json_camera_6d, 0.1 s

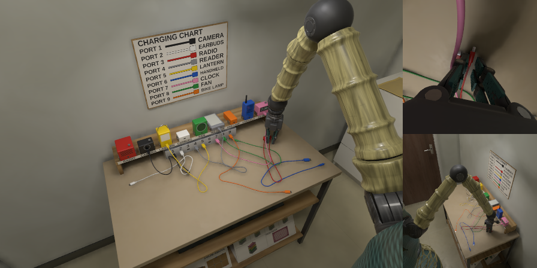R 364 23 1235, 6 75 66, 95 15 -26, 16. Base. Camera 852, -5 -76 -64
{"arm": {"position": [0.364, 0.023, 1.235], "rotation": [0.292, -0.648, 0.703, 0.954, 0.149, -0.259], "gripper": 0.016}, "base": [0.000, 0.000, 0.000]}

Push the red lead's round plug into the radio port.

{"arm": {"position": [0.365, 0.025, 1.237], "rotation": [0.292, -0.652, 0.700, 0.954, 0.148, -0.260], "gripper": 0.016}, "base": [0.000, 0.000, 0.000]}
